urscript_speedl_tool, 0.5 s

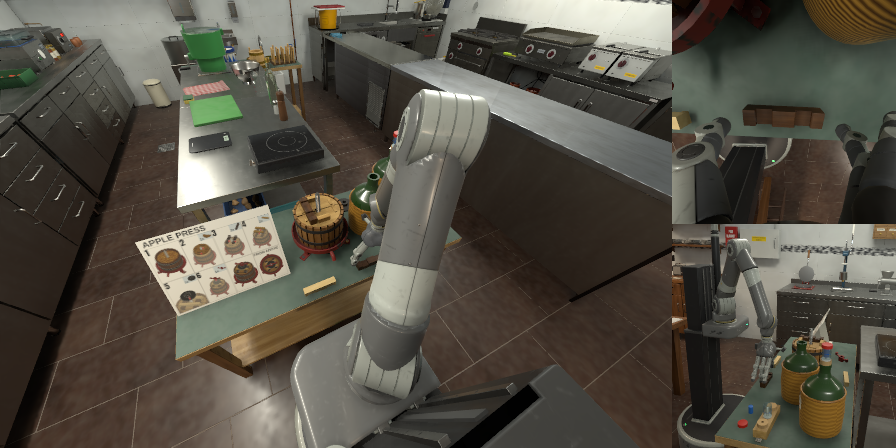R 149 768 509, 0 100 0, 91 0 41, 146, tips 0 -86 176, 30 125 157, 0 83 178, -30 122 159. Base. Camera 834, 0 75 66, 100 0 0

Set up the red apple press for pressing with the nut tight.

speedl(in_tool([-0.002, 0.002, 0.036, 0.00, 0.00, 0.00]), a=5)
rq_move(12)
set_thumb([0.000, 0.000, 0.000])
set_index([0.000, 0.000, 0.000])
set_middle([0.000, 0.000, 0.000])
set_ring([0.000, 0.000, 0.000])
set_base([0.000, 0.000, 0.000])
